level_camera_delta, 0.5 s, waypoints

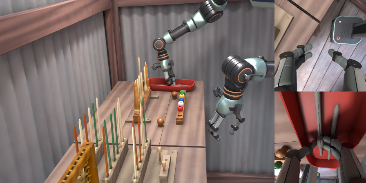R 149 587 1646, 23 96 -18, 33 9 94, 14, tips 0 -16 145, 12 15 147, -12 15 147. L 252 506 919, -8 98 21, 94 0 35, 41, tips 0 30 146, 12 -28 147, -12 -28 146. Base. Camera 613, -2 35 94, 100 7 0

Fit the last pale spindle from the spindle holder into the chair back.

R498485503498499504510t500496500i500505500m500505500 L500500499500500499501t500500500i500500500m500500500 B500500500
